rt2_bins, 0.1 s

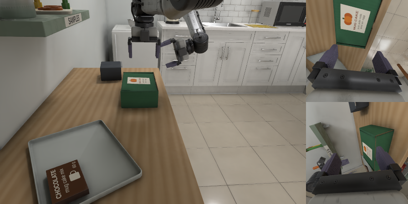R 40 -102 167, 90 28 -34, -32 -10 -94, 94. L 100 75 209, 0 0 -100, -95 -30 0, 94. Base. Camera -95 818 402, 18 -87 -47, -98 -22 3

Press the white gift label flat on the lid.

1 128 128 128 128 128 128 0 128 128 128 128 128 128 1 128 128 128
